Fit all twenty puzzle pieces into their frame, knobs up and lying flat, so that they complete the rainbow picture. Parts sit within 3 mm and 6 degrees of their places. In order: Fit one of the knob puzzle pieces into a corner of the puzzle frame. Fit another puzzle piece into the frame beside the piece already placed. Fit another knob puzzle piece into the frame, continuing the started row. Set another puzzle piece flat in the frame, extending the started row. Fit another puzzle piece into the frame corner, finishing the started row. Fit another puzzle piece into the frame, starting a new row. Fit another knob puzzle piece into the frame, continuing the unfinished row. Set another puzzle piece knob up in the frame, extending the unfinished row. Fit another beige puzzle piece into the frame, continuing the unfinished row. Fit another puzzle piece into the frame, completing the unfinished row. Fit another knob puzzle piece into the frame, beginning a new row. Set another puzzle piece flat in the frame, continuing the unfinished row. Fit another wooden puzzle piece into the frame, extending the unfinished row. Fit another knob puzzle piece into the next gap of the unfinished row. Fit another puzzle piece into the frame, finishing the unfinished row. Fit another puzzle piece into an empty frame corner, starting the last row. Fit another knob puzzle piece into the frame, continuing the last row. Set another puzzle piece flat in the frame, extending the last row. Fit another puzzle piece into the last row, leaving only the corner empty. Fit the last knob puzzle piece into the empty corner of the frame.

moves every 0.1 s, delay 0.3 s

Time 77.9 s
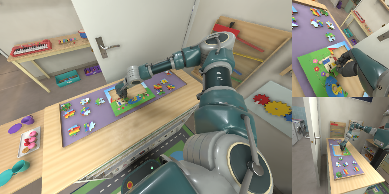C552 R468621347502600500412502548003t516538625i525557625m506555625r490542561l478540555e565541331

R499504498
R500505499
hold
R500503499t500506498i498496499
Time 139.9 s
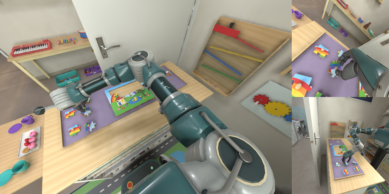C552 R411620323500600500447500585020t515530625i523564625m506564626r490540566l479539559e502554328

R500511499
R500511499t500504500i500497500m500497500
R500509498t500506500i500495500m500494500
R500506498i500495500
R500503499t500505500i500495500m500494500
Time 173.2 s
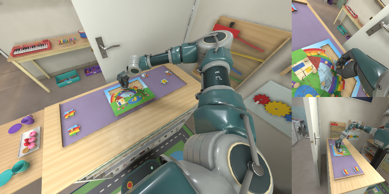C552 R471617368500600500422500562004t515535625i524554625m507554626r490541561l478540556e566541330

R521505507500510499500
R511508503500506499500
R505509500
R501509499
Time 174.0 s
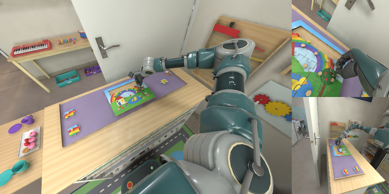C552 R492620376500600499447501585004t515535625i524554625m507554626r490541561l478540556e578544325

hold
hold
hold
R499500498
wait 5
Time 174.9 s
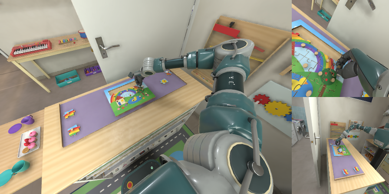C552 R492620376500600500447501585004t515535625i524554625m507554626r490541561l478540556e578544325

hold
R499500500501502499500
R499501501501505498500
R499502500500505498500
R499502500
R499502499
hold
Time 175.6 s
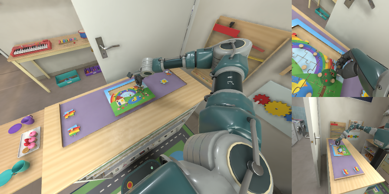C552 R492620376502600500451501587004t515535625i524554625m507554626r490541561l478540556e577544326

R500502498501500500500
R500503498t501505498m499497498l501500499
R500504499
R499504499
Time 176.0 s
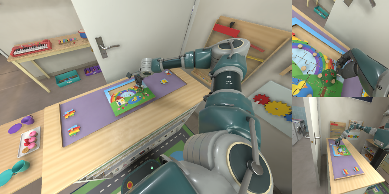C552 R492621377503600500452501588004t515535625i524554625m507554626r490541561l478540556e576544327

R499504499
R500503499
hold
hold
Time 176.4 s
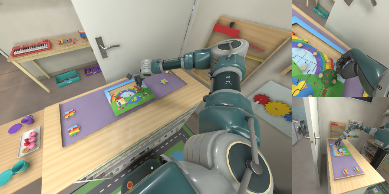C552 R492623377503600500452501588003t516535624i524554625m506553625r490541561l479540555e576544327

hold
Rt500502500i499499500m500499500
Rt499500500i500499500m500499500
Rt500499500i500501500m500501500
Rt500499500i500502500m500502500
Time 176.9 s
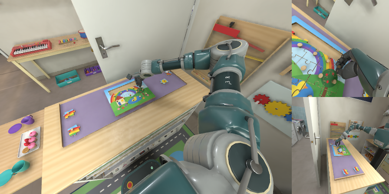C552 R492623377502600501452501588004t516535624i524554625m506553625r490541561l479540555e576545327

Rt500498500i500503500m500503500
Rt500497500i500504500m500503500
Rt500494500i501510500m500509500r500500502l500500502
Rt500497500i500509500r500499503l500499502
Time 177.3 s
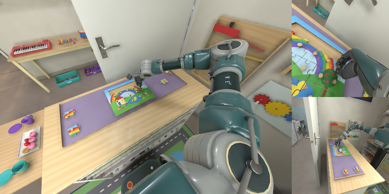C552 R492623377502600500452501588006t515534624i524555626m506555625r490541561l479540555e576545327

Ri500506500l500499503
Ri499502500r500500502l500500502
R499496499r500500502l500500502
R499488499500500502500i500499500r500500502
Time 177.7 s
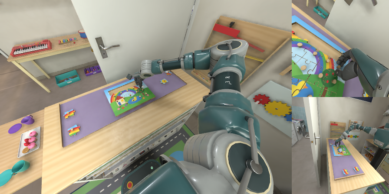C552 R492623377503600500452501588019t515529624i525563625m506563625r490541563l479540556e576545327

R501484502500500503500
R503489508
R505495520
R508499532500499500500e493496503
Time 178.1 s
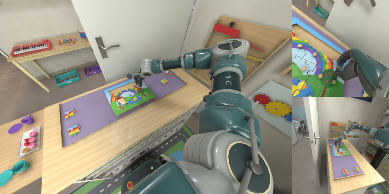C552 R492621377501600500452500588021t515529624i524565625m506565626r490540565l478539559e577544326

R511500541500497500500
R513499547500497500500
R514500546500498500500
R511500538501498500500
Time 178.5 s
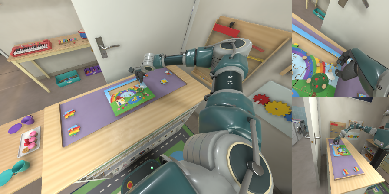C552 R494618386500600500451500587020t515529624i524564625m506565626r490540566l478539559e576543326

R507501527
R505503515
R502504506
R501502501
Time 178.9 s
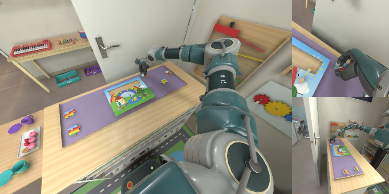C552 R500618405500600499448501585020t515529624i524564625m506565626r490540566l478539559e570545329

R500501499
hold
hold
hold
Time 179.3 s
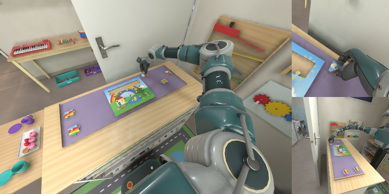C552 R501619410500600500448500585020t515529624i524564625m506565626r490540566l478539559e568547330

R500503499
R500507500
R499511500
R499512499t500502500i500497500m500497500e496503501
R500509498t500505500i500495500m500494500e497502501
R500505498i500495500e499502500
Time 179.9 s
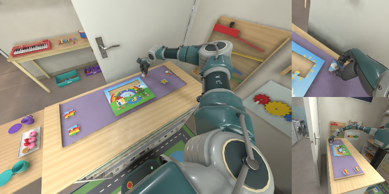C552 R501621410500600500448500585020t515529624i524564625m506565626r490540566l478539559e567548331

Rt500504500i500495500m500494500e498501501
Rt500504500i500495500m500494500
Rt499504500i500495500m500494500
Rt499504500i499494500m500494500
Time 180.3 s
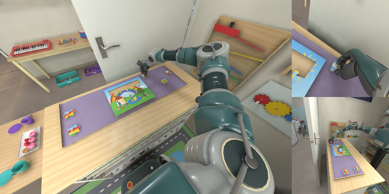C552 R501624410500600500448500585012t515533624i524560625m506560626r490540566l478539559e566548331

R500501498t500502499i499498499m500498499
Rt501505498i499498498m500498498r500500498l501500499
R500500498i499499499r500500497l501501498
R500493498t501507498i500497499m500497499l501500497
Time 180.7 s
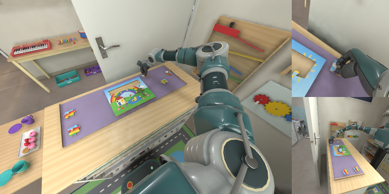C552 R501624410500600500448500585004t515535625i524555626m506554626r490540566l478539559e566548331

R498485498t500506499r500500497
R493481493i499496499r500501498l500500498
R487483487
R478489479500499500500
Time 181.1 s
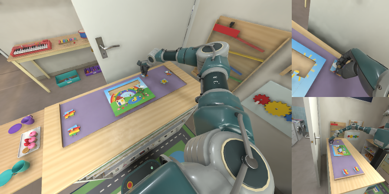C552 R501624410500600500448500585004t515536624i524555626m506554625r490540563l479540557e566548331

R469495472e493489501
R461498465
R456499461
R456500460
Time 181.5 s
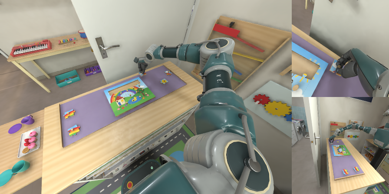C552 R496617405500600500447500585003t515536625i524555626m506554626r490541561l479540555e567544330

R456501461e477493505
R456501460499499500500
R456500460
R457500461
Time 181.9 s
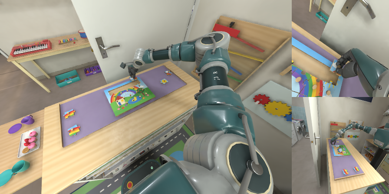C552 R475616388500600500447500585003t515536625i524555626m506554626r490541561l479540555e558540332

R457500462500499500500e467495503
R463501467
R471501474
R483504483
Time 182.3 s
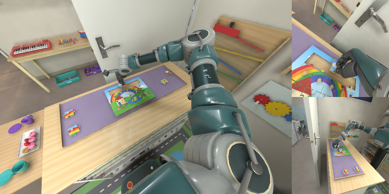C552 R456616371500600499446500584003t515536625i524555626m506554626r490541561l479540555e545538334

R490507490
R496510495
R499509498501500500500
R500506499
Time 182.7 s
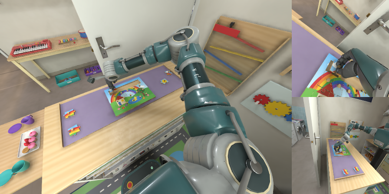C552 R446617362500600499445500584003t515536625i524555626m506554626r490541561l479540555e537539335

hold
hold
hold
hold
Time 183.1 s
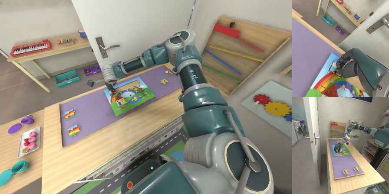C552 R445620361500600500445500584003t515536625i524555626m506554626r490541561l479540555e536541335

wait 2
R500500499500501500500
R500501499501502500500
R500502499501502500500
R500503498
R499503498
R499504498
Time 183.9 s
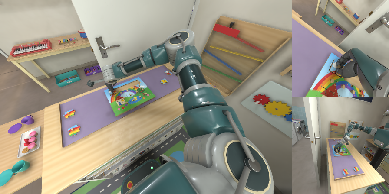C552 R445620361500600501447499585003t515536625i524555626m506554626r490541561l479540555e536541335

R500504499
R500504499
R500504499
R499503499
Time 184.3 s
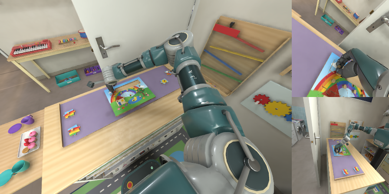C552 R445622361500600501447499585003t515536625i524555626m506554626r490541561l479540555e536542335

R500502499
hold
hold
hold
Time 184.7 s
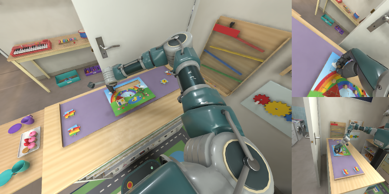C552 R445623361500600501447499585003t515536625i524555626m506554626r490541561l479540555e535543335

Rt500503499i500498499m500499499
Rt500501500i500499500m500499500
Rt500499500i500501500m500501500
Rt500498500i500502500m500502500
Rt500498500i500503500m500503500
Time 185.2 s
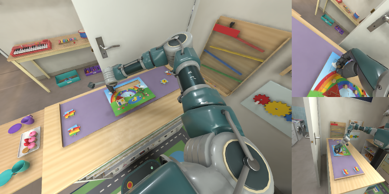C552 R445623361500600501447499585004t515536625i524555626m506554626r490541561l479540555e536543335

Rt500497500i500503500m500503500
Rt500493500i500510500m500510500r500500502l500500502
Rt500495500
Rt500498500i500505500m500506500r500500502
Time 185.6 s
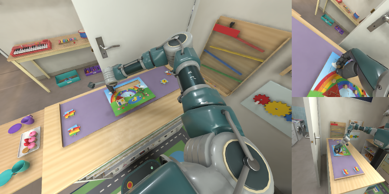C552 R445623361500600501447499585008t515534625i524557626m506556626r490541561l479540555e536543335

Rr500500502l500500502
R499496498i500499500m500499500r500500502e499493499
R499488498
R496484497500500499500r500499501l501500501
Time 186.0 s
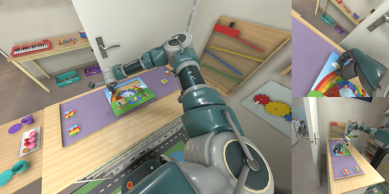C552 R445623361500600501447499585021t515529625i524565626m506565626r490541564l478540558e536543335

R492489493r500499501
R482494486500499500500
R473498479
R464500472500498500500e467500496
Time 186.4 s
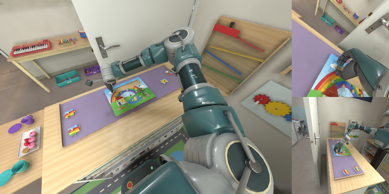C552 R444618360500600500447500585020t515530625i524565626m506564626r490541565l479539559e535539335

R459501468500498500500e460499493
R456501466500498500500e456500490
R456501466500498500500
R456500466500498500500
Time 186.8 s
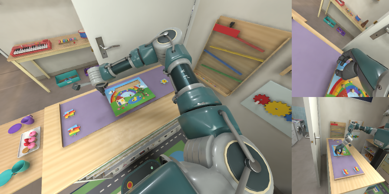C552 R431617351500600500445500584020t515530625i524565626m506564626r490540566l479539559e525539334

R457500466501498500500e458505483
R456500465501498500500e457503479
R456500465500498500500e458507477
R460501469500498500500e465514479
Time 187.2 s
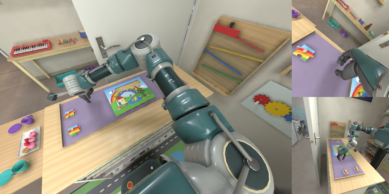C552 R412617336500600500443501582020t515530625i524565626m506564626r490540566l479539559e507541329

R467501475501498501500e473519483
R477502481e482520488
R487505488e490519493
R494506494e494513496
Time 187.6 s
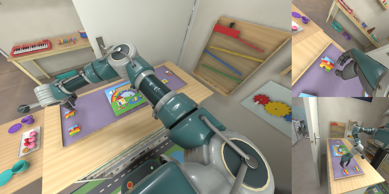C552 R393618322501600500440500580020t515530625i524565626m506564626r490540566l479539559e487546318

R498503498
hold
hold
hold
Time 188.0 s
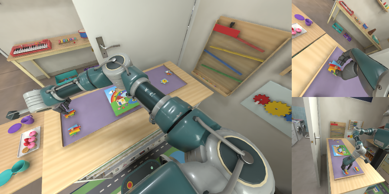C552 R389619318500600500441500580020t515530625i524565626m506564626r490540566l479539559e484551316

hold
hold
hold
R501501499
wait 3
R500504499
R500508499
R500510499e501514500
R500511499500499500500t500504500i500496500m500496500e503517501
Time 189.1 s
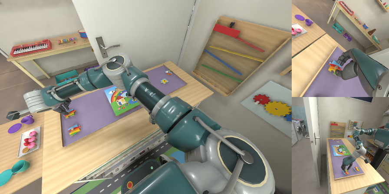C552 R389619318500600500440500580020t515530625i524565626m506564626r490540566l479539559e484552316

R500510499t500506500i500494500m500494500e501515500
R500506499500500500500t500506500i500493500m500494500e502510500
R501503499t500506499i499493499m500494499
Rt500506499i499493499m500494499
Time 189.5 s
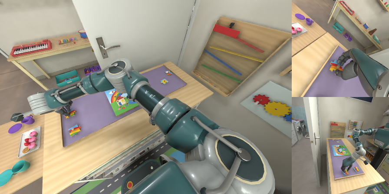C552 R389624318500600500440500580016t515531625i524563626m506562626r490540566l479539559e484559316

Rt500504500i500494500m500494500
Rt500504499i500499499m500499499
Rt500505498i499499499r500500498l500500498
Rr500500497
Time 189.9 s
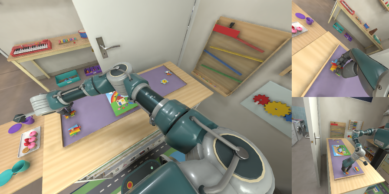C552 R389625318500600500440500580005t515536625i524556626m506556626r490540566l479539559e485560316

R500499499m500498499l500500497
R500493499t501504499r500500497e502503501
R501486500e502505502
R506483503e508504506
